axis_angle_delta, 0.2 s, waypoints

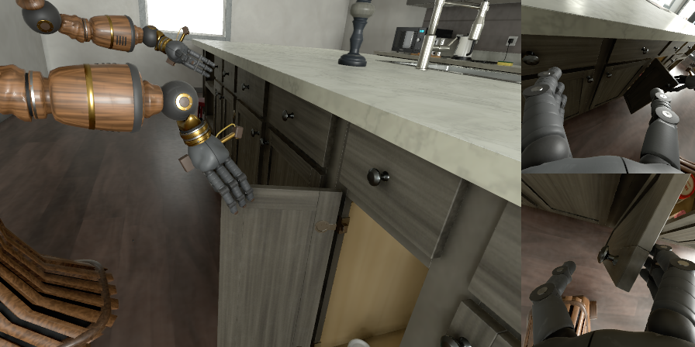R 468 -254 660, 43 -12 -90, 5 -99 16, 100, tips 0 -60 145, 23 58 146, 0 58 147, -23 58 147. L 623 332 873, 58 -73 -36, -70 -68 24, 126, tips 0 76 145, 23 -74 147, 0 -74 147, -23 -74 147. Camera 192 -821 999, 49 77 -41, 86 -51 8

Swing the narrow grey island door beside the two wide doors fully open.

right position: 0.2 0.5 0.1; rotation: 0.57 -0.42 -0.71 1.4; gripper: 10.1; thumb: 0.0 0.0 0.0; index: 0.0 0.0 0.1; middle: 0.0 0.0 0.0; ring: 0.0 0.0 0.0
left position: 0.0 0.0 0.0
